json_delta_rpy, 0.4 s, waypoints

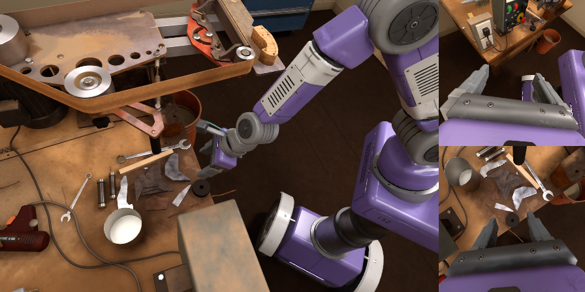R 221 -604 924, 13 -42 -90, -93 -38 4, 63. L 428 24 1112, -3 -75 -67, -100 4 0, 94. Camera 542 -491 1567, -51 -13 -85, -44 89 13

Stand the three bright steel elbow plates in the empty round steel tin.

{"right": {"position": {"x": 8.2, "y": -43.5, "z": -55.0}, "rotation": {"roll": -11.5, "pitch": -2.1, "yaw": -17.3}, "grip": 0.64}, "left": {"position": {"x": 0.3, "y": 0.0, "z": -0.4}}}
